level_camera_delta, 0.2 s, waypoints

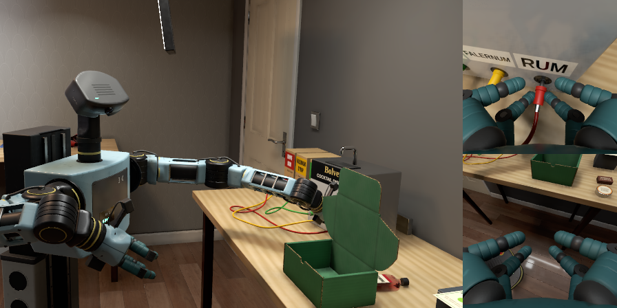R -154 393 863, 64 57 51, 62 0 -79, 33, tips 19 -25 109, 19 25 109, -19 21 131, -19 -21 131. L 373 478 1400, 66 58 48, 59 0 -81, 34, tips 19 25 110, 19 -25 109, -19 -14 132, -19 13 132. Base. Camera 546, 1 18 98, 100 -4 0

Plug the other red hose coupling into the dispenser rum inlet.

R500500500t500500500i500500499r500500500 L502500501500500500499t500500500i500500500m500517492r500484494 B500500500
